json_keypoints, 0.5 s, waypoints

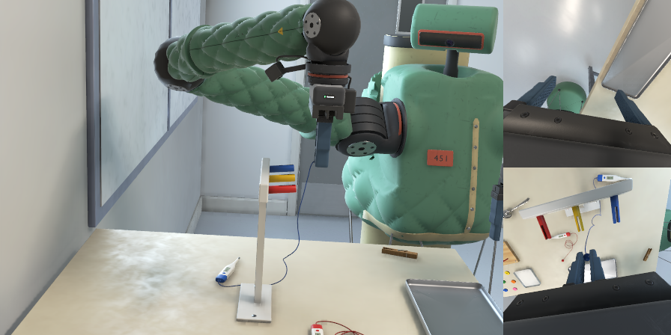R 733 -498 259, 0 0 -100, -99 16 0, 11. L 716 -116 128, 0 0 -100, 0 -100 0, 110. Camera 1755 -746 497, -96 13 -24, 12 99 5
{"right": {"points": [732.5, -497.3, 378.6, 748.1, -500.0, 258.6, 717.1, -495.0, 258.6]}, "left": {"points": [716.0, -116.3, 247.5, 715.8, -180.9, 127.3, 715.7, -50.9, 127.7]}}

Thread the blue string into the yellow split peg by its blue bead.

{"right": {"points": [734.4, -517.5, 378.7, 744.3, -519.4, 258.7, 724.6, -516.2, 258.7]}, "left": {"points": [715.9, -116.0, 247.6, 715.8, -180.8, 127.5, 715.7, -50.8, 127.7]}}
